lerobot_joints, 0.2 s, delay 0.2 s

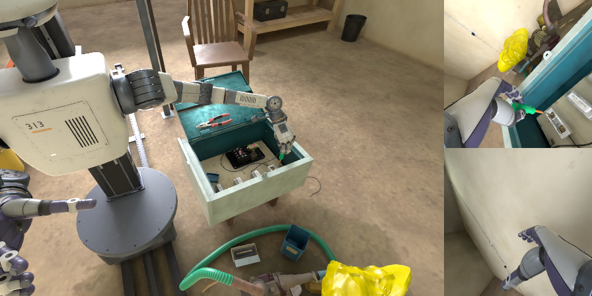R joints 133 21 -128 133 -8 -80 -154, 498 53 923, 46 89 1, 80 -43 41, 96, tips 15 -12 123, 21 106 124, 4 106 125, -13 107 122, -28 104 102. L joints -49 38 63 69 98 -61 -84, 128 745 421, 6 17 -98, -99 9 -4, 11, tips 15 -33 124, 23 -56 125, 6 -61 126, -10 -41 61, -21 -40 55. Torso joints 349. Base. Camera 702 199 1200, -65 27 -71, 41 91 -2
{"right_j1.pos": 132.7, "right_j2.pos": 20.7, "right_j3.pos": -128.4, "right_j4.pos": 133.3, "right_j5.pos": -7.7, "right_j6.pos": -80.1, "right_j7.pos": -154.2, "right_grip.pos": 100, "right_thumb_x.pos": 15.0, "right_thumb_y.pos": -12.0, "right_thumb_z.pos": 123.1, "right_index_x.pos": 21.1, "right_index_y.pos": 105.6, "right_index_z.pos": 124.2, "right_middle_x.pos": 4.0, "right_middle_y.pos": 106.3, "right_middle_z.pos": 125.3, "right_ring_x.pos": -12.5, "right_ring_y.pos": 106.7, "right_ring_z.pos": 121.6, "right_little_x.pos": -28.1, "right_little_y.pos": 104.4, "right_little_z.pos": 102.2, "left_j1.pos": -48.5, "left_j2.pos": 38.2, "left_j3.pos": 62.9, "left_j4.pos": 69.0, "left_j5.pos": 97.8, "left_j6.pos": -60.7, "left_j7.pos": -84.2, "left_grip.pos": 11, "left_thumb_x.pos": 15.3, "left_thumb_y.pos": -33.0, "left_thumb_z.pos": 124.1, "left_index_x.pos": 23.2, "left_index_y.pos": -56.3, "left_index_z.pos": 124.6, "left_middle_x.pos": 6.5, "left_middle_y.pos": -60.9, "left_middle_z.pos": 125.8, "left_ring_x.pos": -9.7, "left_ring_y.pos": -41.2, "left_ring_z.pos": 60.9, "left_little_x.pos": -21.4, "left_little_y.pos": -40.2, "left_little_z.pos": 55.0, "t1.pos": 349.3, "forward.pos": 0.0, "left.pos": 0.0, "turn_left.pos": 0.0}

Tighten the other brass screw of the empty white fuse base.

{"right_j1.pos": 132.7, "right_j2.pos": 20.7, "right_j3.pos": -128.4, "right_j4.pos": 133.3, "right_j5.pos": -7.7, "right_j6.pos": -80.1, "right_j7.pos": -154.2, "right_grip.pos": 100, "right_thumb_x.pos": 14.9, "right_thumb_y.pos": -12.0, "right_thumb_z.pos": 123.1, "right_index_x.pos": 21.1, "right_index_y.pos": 105.6, "right_index_z.pos": 124.3, "right_middle_x.pos": 3.9, "right_middle_y.pos": 106.3, "right_middle_z.pos": 125.3, "right_ring_x.pos": -12.6, "right_ring_y.pos": 106.7, "right_ring_z.pos": 121.6, "right_little_x.pos": -28.1, "right_little_y.pos": 104.3, "right_little_z.pos": 102.2, "left_j1.pos": -44.8, "left_j2.pos": 28.5, "left_j3.pos": 62.6, "left_j4.pos": 87.9, "left_j5.pos": 57.5, "left_j6.pos": -46.8, "left_j7.pos": -25.7, "left_grip.pos": 0, "left_thumb_x.pos": 15.5, "left_thumb_y.pos": -37.9, "left_thumb_z.pos": 122.8, "left_index_x.pos": 22.9, "left_index_y.pos": -55.0, "left_index_z.pos": 124.2, "left_middle_x.pos": 6.1, "left_middle_y.pos": -57.7, "left_middle_z.pos": 125.0, "left_ring_x.pos": -10.0, "left_ring_y.pos": -41.2, "left_ring_z.pos": 60.9, "left_little_x.pos": -21.5, "left_little_y.pos": -40.3, "left_little_z.pos": 55.1, "t1.pos": 349.4, "forward.pos": 0.1, "left.pos": 0.0, "turn_left.pos": 0.0}
